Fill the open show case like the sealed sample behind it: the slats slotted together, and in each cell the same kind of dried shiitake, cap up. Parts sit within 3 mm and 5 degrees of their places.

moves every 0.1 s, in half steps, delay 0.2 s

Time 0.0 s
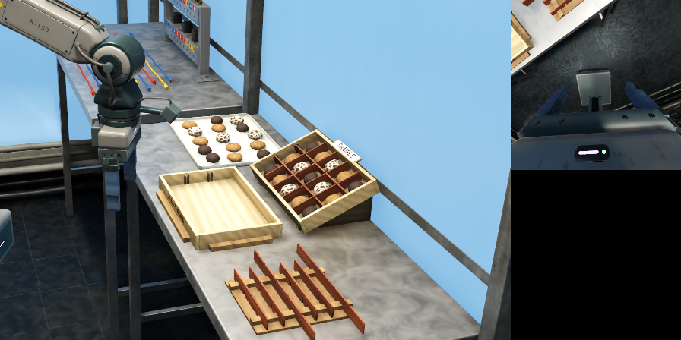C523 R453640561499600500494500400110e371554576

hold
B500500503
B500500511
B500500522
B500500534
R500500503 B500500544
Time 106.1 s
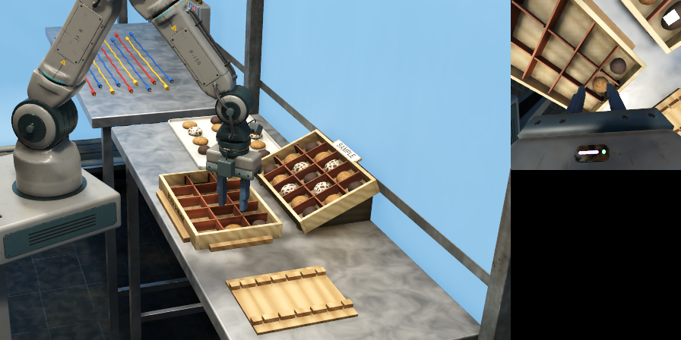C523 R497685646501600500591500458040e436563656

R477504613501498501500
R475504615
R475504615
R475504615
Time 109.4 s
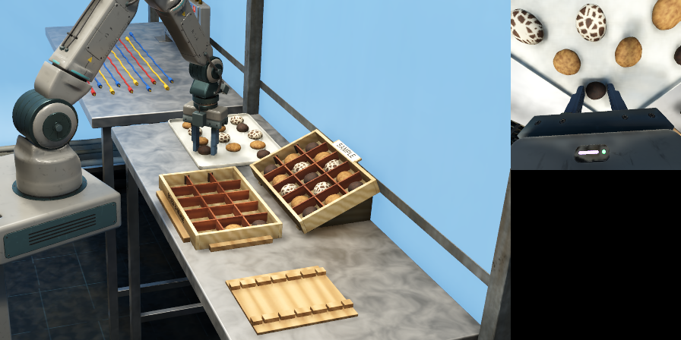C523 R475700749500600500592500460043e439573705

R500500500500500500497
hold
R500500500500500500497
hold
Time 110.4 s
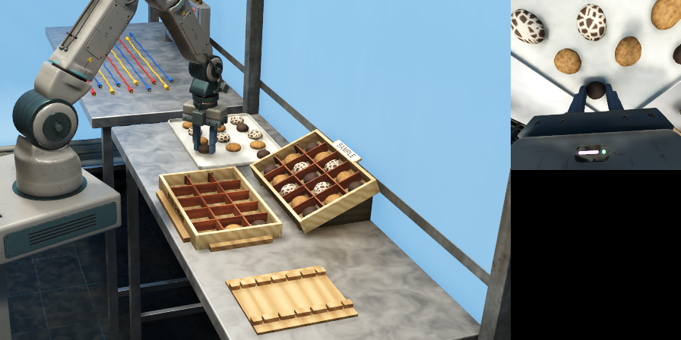C523 R475698749500600500592500460035e439573704

R502450467
R506458436
R509476409
R510492396
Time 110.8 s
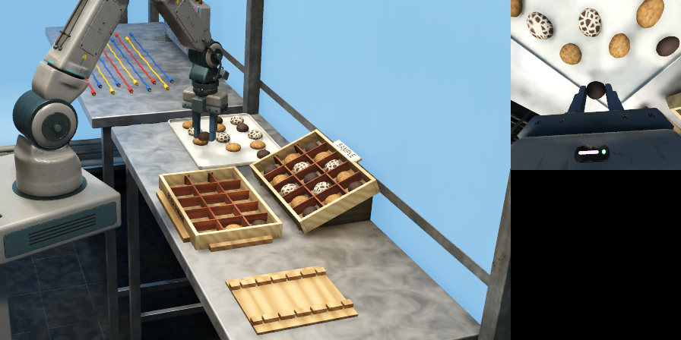C523 R475688745500600500592500460035e434568699

R511500392
R509500390
R508502392
R508502392499500499500
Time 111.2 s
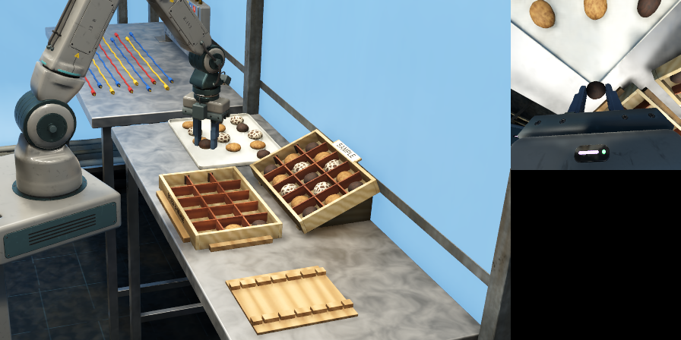C523 R477686723500600501592501460035e431562687

R511502392
R509500390
R509500390
R508500392
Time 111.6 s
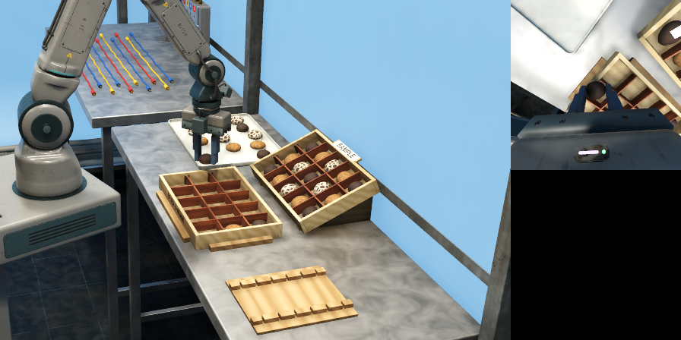C523 R479686700500600500592500460035e428559678

R508500392
R508502392
R509502390
R509502390
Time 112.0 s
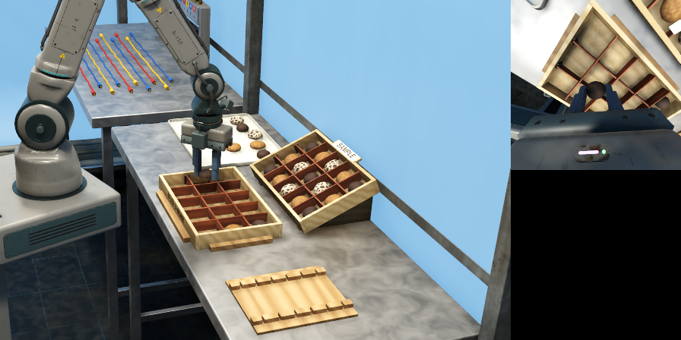C523 R481686678500600501592500460035e427558669

R509500390
R508500392
R510504393497500500500
R508510398
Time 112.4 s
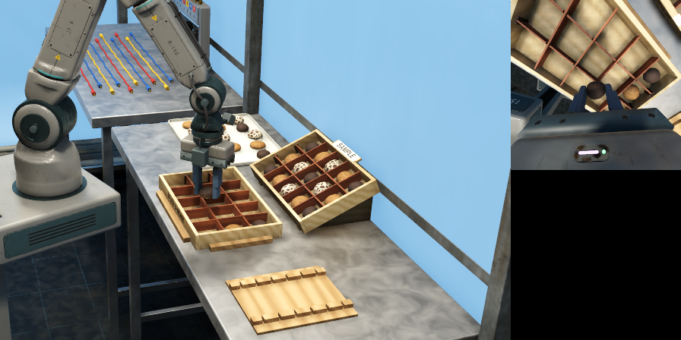C523 R483686655500600501592500460035e428558661

R507518417
R505522443
R503516473
hold
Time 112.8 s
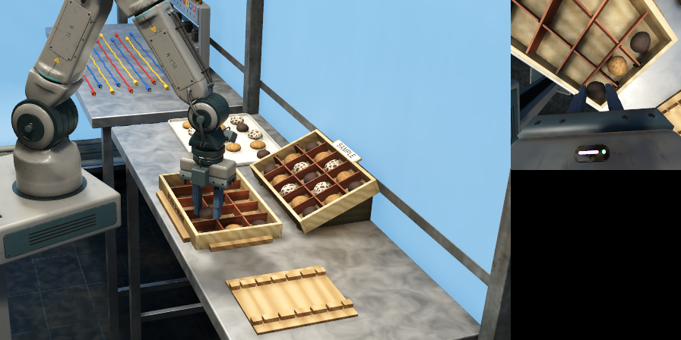C523 R484689636500600500592500460035e432561654

R500500500
hold
hold
R500500500
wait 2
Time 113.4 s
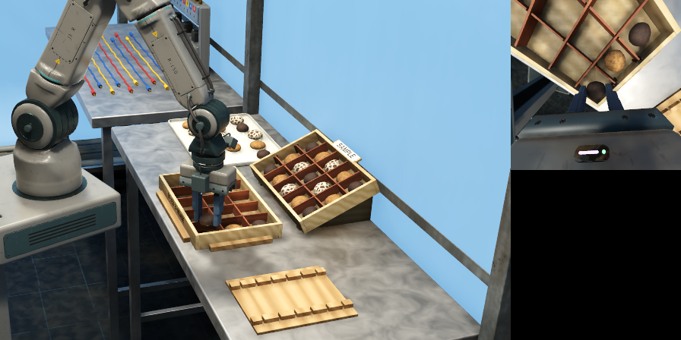C523 R484690634500600500592500460035e434562652

hold
R500504500
R500510503
R500518503
R500524500
R500526500
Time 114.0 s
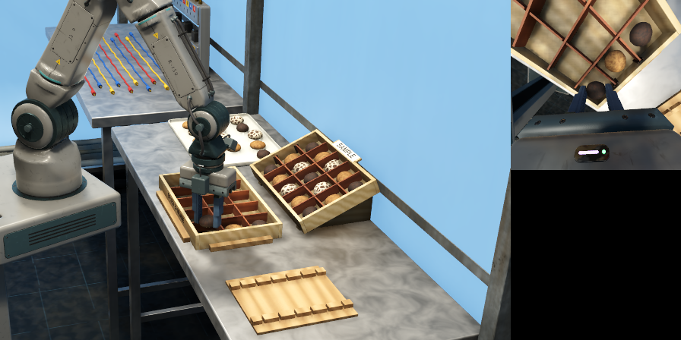C523 R485692634500600500592500460035e434562652

R500524500
R500520500
R500514500
R500510500
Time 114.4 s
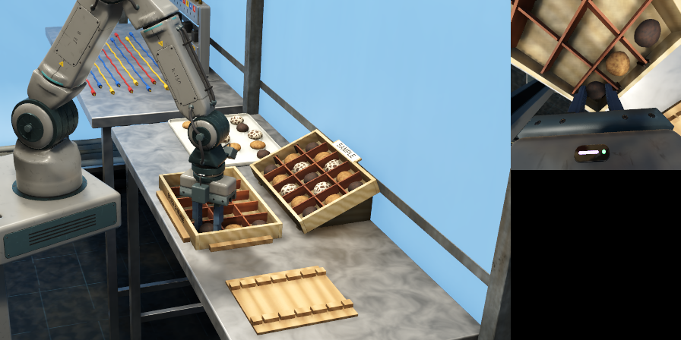C523 R485697634500600500592500460035e438565650

hold
hold
hold
R500500500500500500504
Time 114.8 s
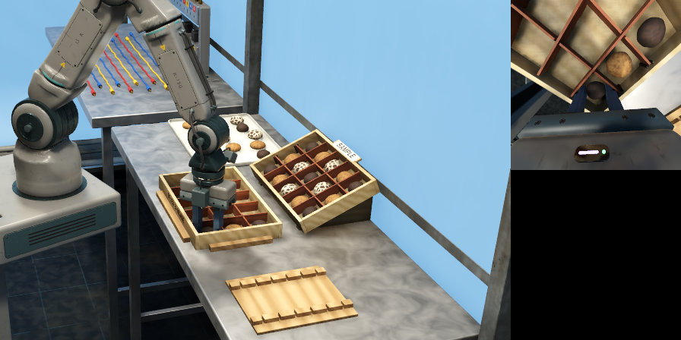C523 R485699634500600500592500460035e440566650

hold
hold
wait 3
R500482500
R500464500
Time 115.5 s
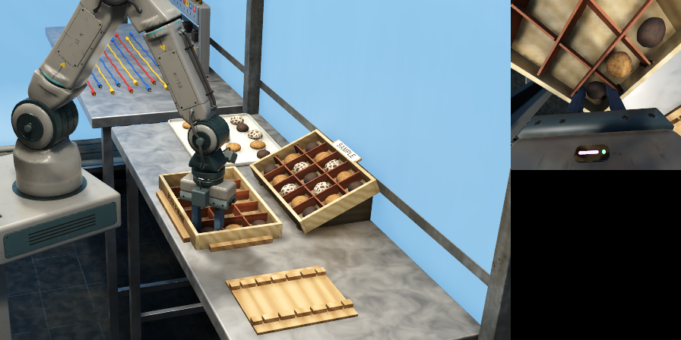C523 R485699634500600500592500460039e440566650

R497446500
R499440507
R503444535
R507456570
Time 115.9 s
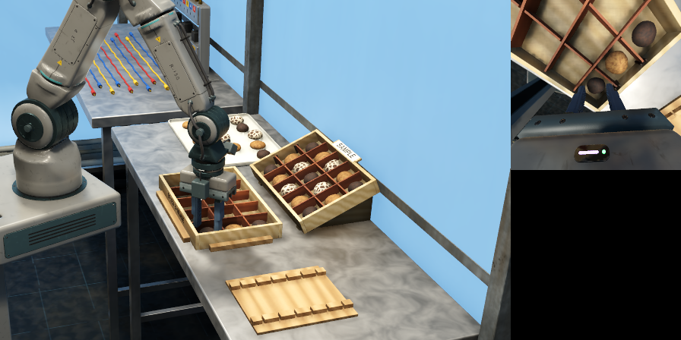C523 R484692634500600500592500460039e435563651

R508478599
R509496610501500501510
R509504616
R508504617
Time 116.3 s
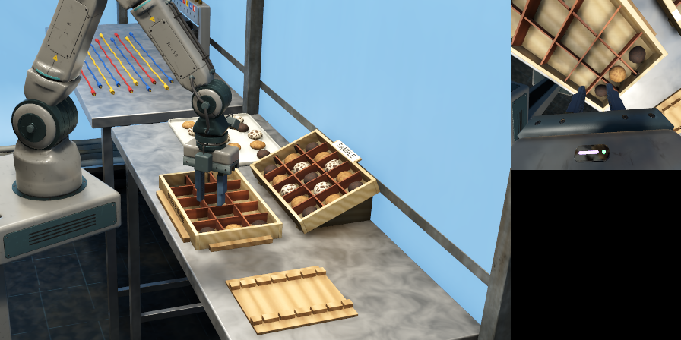C523 R486683646500600500592500460039e428559658

R508504617
R509506616
R508506614
R508504614
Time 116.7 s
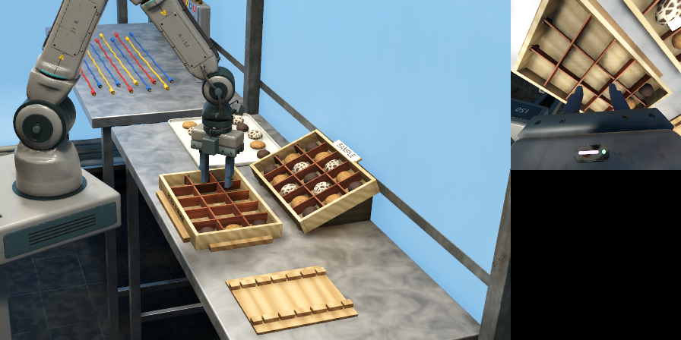C523 R487684671500600500592500460049e429559666

R509504616
R509504616
R509504616
R508504614
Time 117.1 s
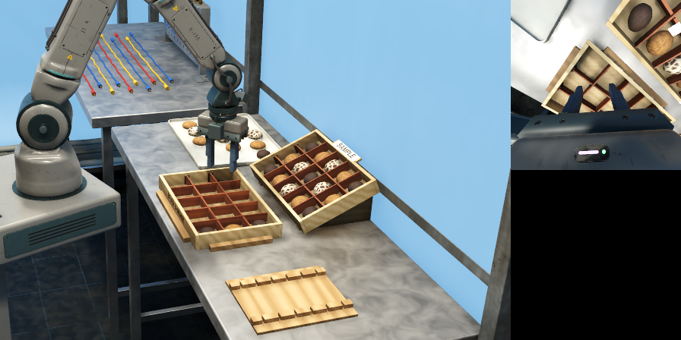C523 R489685695500600500592500460049e433561675

R508504614
R509504616
R509504616
R508504614
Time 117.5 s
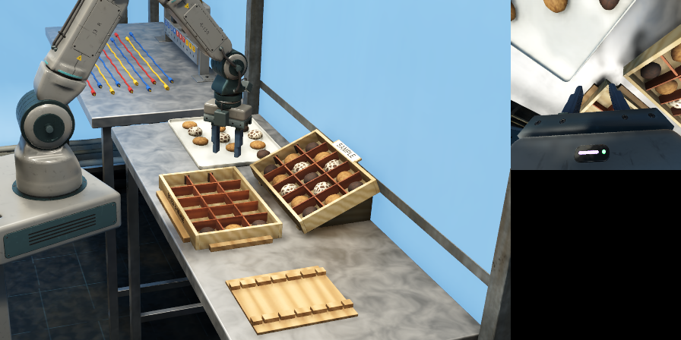C523 R491686719500600499592500460049e438565686

R509506613
R509510610
R508516590
R504518565
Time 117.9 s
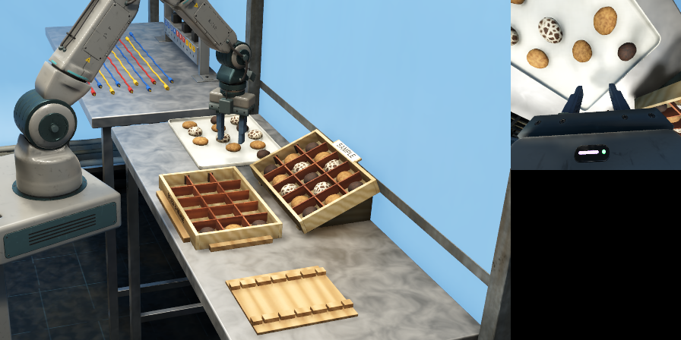C523 R493687743500600499592500460049e442572698

R502512531
R502504510
hold
hold
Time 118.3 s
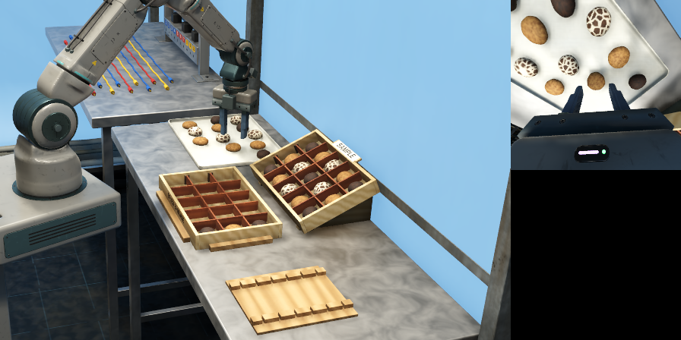C523 R494690757500600499592500460049e445579707

hold
hold
hold
R499516499
R500532497
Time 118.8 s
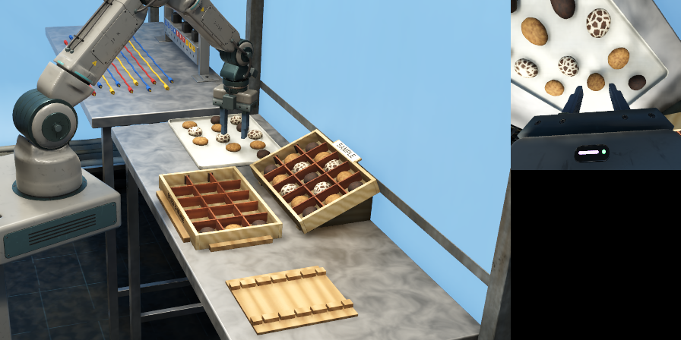C523 R494690757500600500592500460049e445579707

R500540497
R500538500
R499528499
R500516500
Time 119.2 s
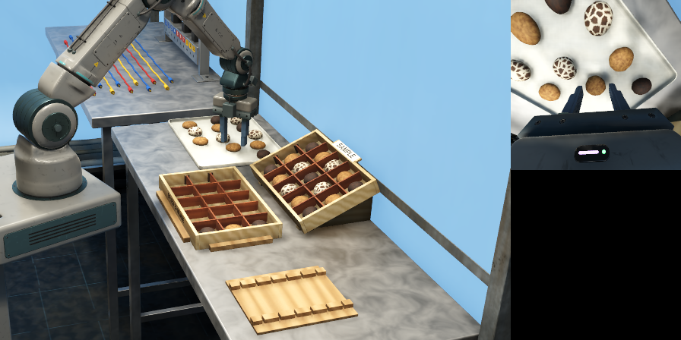C523 R494696757500600500592500460049e447581708

R500506500
hold
hold
R500498500501500499497
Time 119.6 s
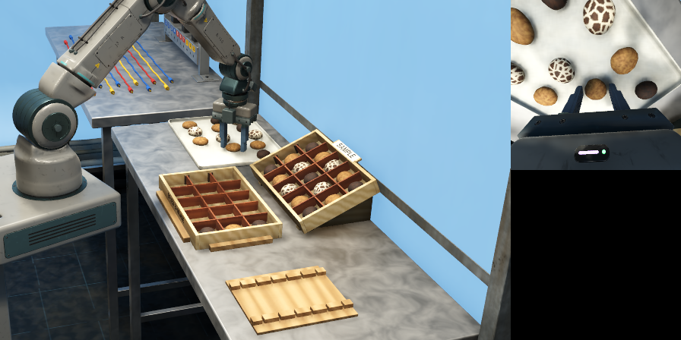C523 R494700757500600500592500460049e448583709

R500498500501500499496
R500500500500500500497
R500500500
R500500500500500500497
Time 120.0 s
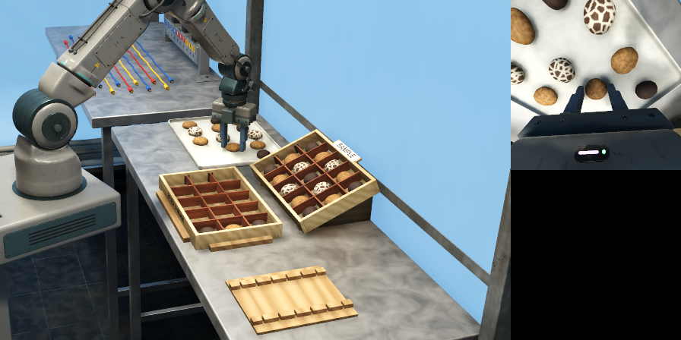C523 R494699757500600500592500460043e448582709

hold
hold
R500500500500500500497
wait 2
R500486500
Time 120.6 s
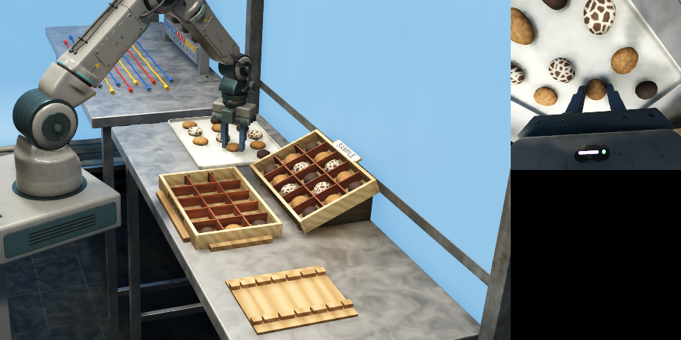C523 R494700757500600500592500460039e448583709

R500470500
R500454500
R501450493
R504450469
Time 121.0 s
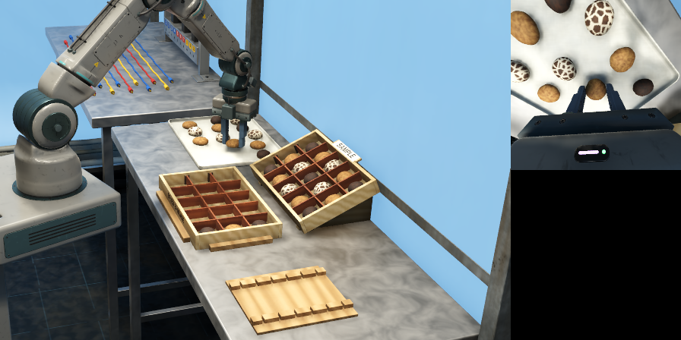C523 R494695757500600500592500460039e447581708

R508456437
R512472411
R514488400
R514498397
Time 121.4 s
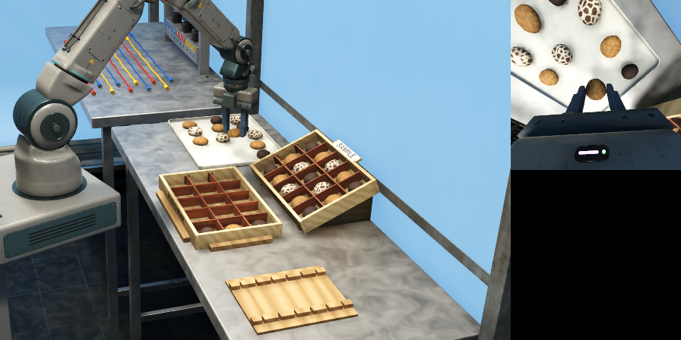C523 R495686749501600500592500460039e443575702

R515498396
R514498394
R514498394
R514498397
